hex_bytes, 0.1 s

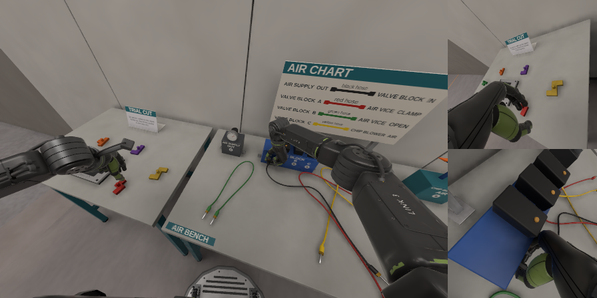R 234 577 499, -42 90 14, 86 44 -27, 15, tips 14 31 124, 22 61 125, 6 61 125, -10 43 56, -22 42 51. L -356 424 309, 0 100 -1, 46 -1 -89, 27, tips 15 -26 124, 23 -68 125, 6 -68 125, -10 -40 66, -21 -39 60. Base. Camera 629, 0 70 71, 100 0 0

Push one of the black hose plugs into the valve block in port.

7F07FF7FE7FE87D7E2C088008008008008008008008008008007F881C8007F881B7FA800801800800800B73800800800800800800800800800800800800800800800800800800
